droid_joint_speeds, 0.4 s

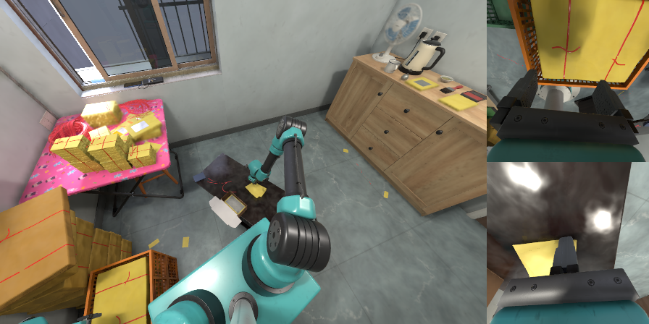R joints 43 74 104 -128 18 71, 466 -449 434, 0 1 -100, 23 -97 -1, 0. L joints 56 49 121 58 -13 -46, 227 527 607, 0 0 -100, 93 -36 0, 94. Camera 30 -42 1492, 48 -34 -81, -58 -82 0

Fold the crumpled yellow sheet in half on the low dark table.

[-0.02, -0.13, 0.15, -0.02, 0.01, 0.04, 0.88, 0.00, 0.00, 0.00, 0.00, 0.00, 0.00, 0.00]
